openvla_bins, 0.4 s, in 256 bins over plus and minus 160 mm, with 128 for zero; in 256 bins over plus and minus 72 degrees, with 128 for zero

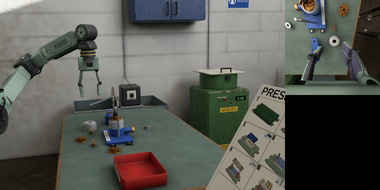R -222 -15 1225, 3 98 18, -97 7 -23, 58. Base. Camera 370, -3 -98 -18

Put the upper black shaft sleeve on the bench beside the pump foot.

176 122 79 128 128 128 72 128 128 128
